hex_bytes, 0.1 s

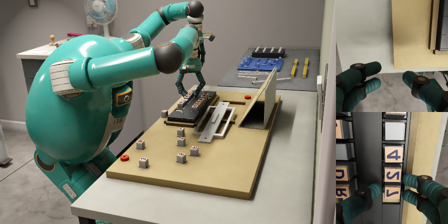R 63 466 1423, -2 100 4, -96 -3 27, 26, tips 0 -22 145, 12 21 147, -12 21 147. L 104 401 1615, 1 100 -1, -44 0 -90, 27, tips 0 22 145, 12 -22 146, -12 -22 146. Base. Camera 539, -2 36 93, 100 6 0

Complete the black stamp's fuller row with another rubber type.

7FE8017E9800800800C508007E180180082580180081F800800800800800800800C90800800800800800800800800800800800800
